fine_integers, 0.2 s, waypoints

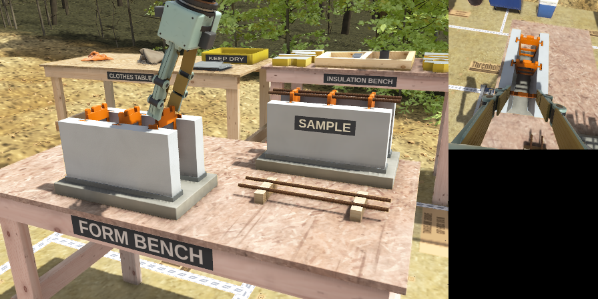R 906 -424 947, 39 0 -92, 1 -100 0, 74. Base. Camera 336 414 1185, 42 -84 -33, -90 -44 -3
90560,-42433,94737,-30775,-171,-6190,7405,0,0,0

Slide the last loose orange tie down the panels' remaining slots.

90560,-42433,93637,-30746,-137,-6165,6257,14,2,0
